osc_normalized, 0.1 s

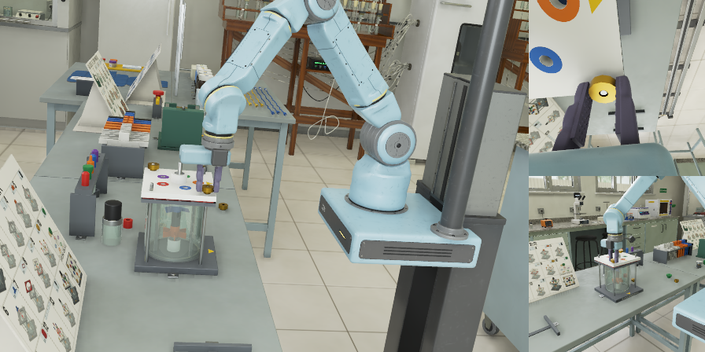R 512 180 984, 0 0 -100, -100 -8 0, 25. Base. Camera 664 1474 1421, -19 -94 -29, -98 16 12

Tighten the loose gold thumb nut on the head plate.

[0.011, 0.014, 0.000, -0.006, 0.007, -0.351, 0.53, 0.000, 0.000, 0.000]
